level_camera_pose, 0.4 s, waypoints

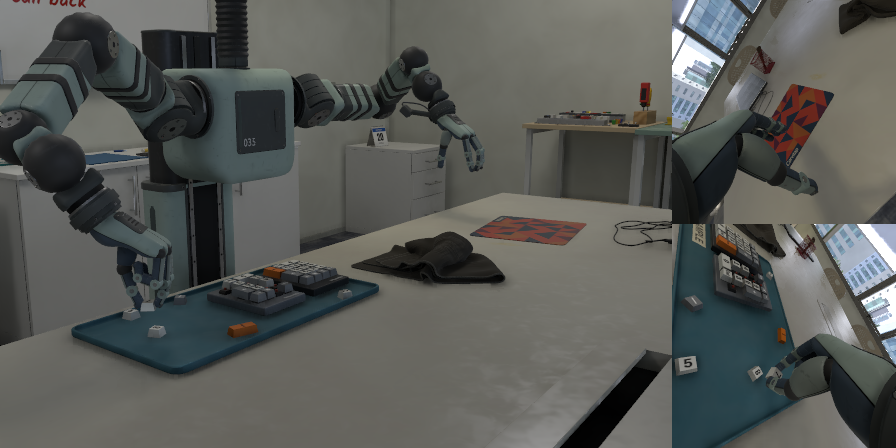R -239 278 870, 1 100 1, 100 -1 4, 4, tips 13 27 105, 13 51 105, 5 37 56, -9 35 50. L 275 206 1628, 0 100 -1, -73 1 68, 77, tips 12 6 104, 17 -82 106, 4 -85 105, -11 -85 102. Base. Camera 334, 0 20 98, 100 1 0
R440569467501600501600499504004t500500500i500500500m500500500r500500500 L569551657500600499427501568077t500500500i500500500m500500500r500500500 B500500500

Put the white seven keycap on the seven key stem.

R458568487501600501589499545000t500507498i501494498 L569552657500600499427501568077i500497499r499500500
